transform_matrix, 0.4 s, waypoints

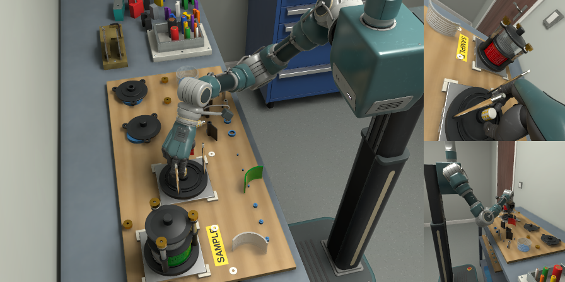R 523 -22 83, 10 -3 -99, 51 86 2, 28, tips 15 26 124, 24 70 125, 6 67 125, -10 40 58, -22 41 52. Base. Camera 627 813 1088, -15 -67 -73, -97 22 0
matrix: -0.856 0.507 0.103 0.523 0.506 0.862 -0.034 -0.022 -0.106 0.023 -0.994 0.083; gripper: 0.028; thumb: 0.015 0.026 0.124; index: 0.024 0.070 0.125; middle: 0.006 0.067 0.125; ring: -0.010 0.040 0.058; little: -0.022 0.041 0.052
base: 0.000 0.000 0.000

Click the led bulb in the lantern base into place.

matrix: -0.856 0.507 0.104 0.524 0.506 0.862 -0.034 -0.022 -0.107 0.023 -0.994 0.092; gripper: 0.030; thumb: 0.015 0.024 0.124; index: 0.024 0.069 0.125; middle: 0.006 0.069 0.125; ring: -0.010 0.041 0.064; little: -0.021 0.039 0.059
